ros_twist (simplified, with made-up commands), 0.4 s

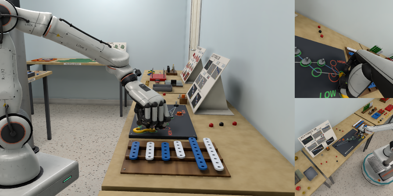R 439 301 13, 5 -1 -100, 99 -16 5, 8, tips 25 45 155, 25 88 156, 8 62 105, -14 57 94, -31 56 85. Base. Camera 817 -594 372, -40 89 -24, 91 41 1

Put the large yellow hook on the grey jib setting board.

twist: {linear: {x: 0.000, y: 0.000, z: 0.000}, angular: {x: 0.00, y: 0.00, z: 0.00}}
gripper: {position: 0.000}
thumb: {thumb_x: 0.001, thumb_y: 0.011, thumb_z: 0.001}
index: {index_x: 0.003, index_y: -0.014, index_z: 0.001}
middle: {middle_x: 0.000, middle_y: 0.000, middle_z: 0.000}
ring: {ring_x: 0.000, ring_y: 0.000, ring_z: 0.000}
little: {little_x: 0.000, little_y: 0.000, little_z: 0.000}
cmd_vel: {linear: {x: 0.000, y: 0.000}, angular: {z: 0.000}}
